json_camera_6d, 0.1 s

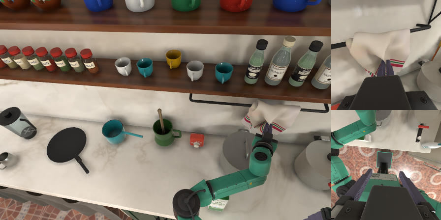R 374 267 469, 9 61 79, 98 9 -19, 80. L 438 68 876, 49 -50 71, 87 33 -36, 2. Camera 2076, -10 -60 -79
{"right": {"position": [0.374, 0.267, 0.469], "rotation": [0.187, -0.791, 0.583, 0.978, 0.093, -0.187], "gripper": 0.080}, "left": {"position": [0.438, 0.068, 0.876], "rotation": [0.057, -0.797, -0.602, 0.871, 0.334, -0.360], "gripper": 0.002}}

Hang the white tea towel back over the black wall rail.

{"right": {"position": [0.374, 0.267, 0.469], "rotation": [0.186, -0.791, 0.582, 0.978, 0.093, -0.187], "gripper": 0.080}, "left": {"position": [0.438, 0.069, 0.875], "rotation": [0.057, -0.796, -0.602, 0.871, 0.334, -0.359], "gripper": 0.042}}
